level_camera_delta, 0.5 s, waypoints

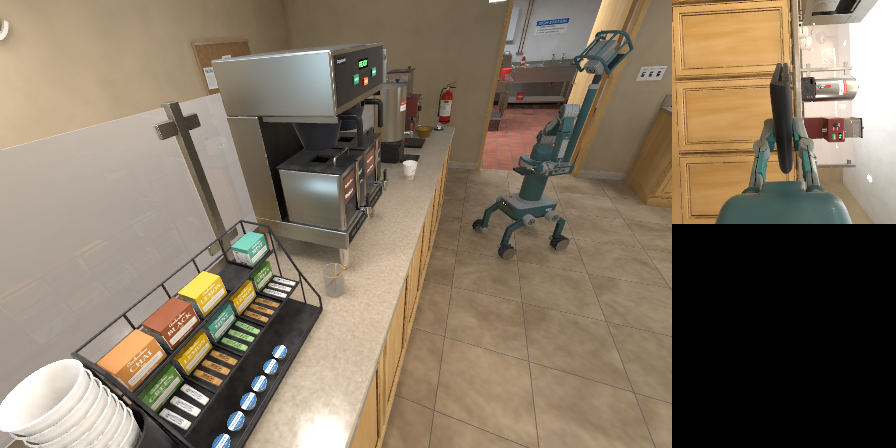R 1282 895 1865, -99 0 -13, 0 -100 -1, 16. Base. Camera 1800, -5 55 83, 100 9 0

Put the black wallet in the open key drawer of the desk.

R500500500500500500484 B432370485
